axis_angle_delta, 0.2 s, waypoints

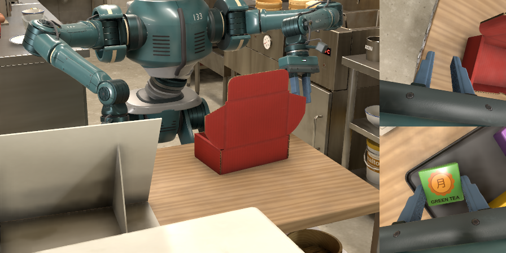R 565 -331 27, 20 -5 -98, -27 -96 0, 56. L 492 233 136, 43 -7 -90, 13 -98 14, 27. Base. Camera 1891 -652 680, -87 34 -36, 36 93 0

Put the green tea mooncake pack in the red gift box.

right position: 0.1 -0.1 -0.1; gripper: 5.2
left position: 0.0 0.0 0.0
base: 0.0 0.0 0.0
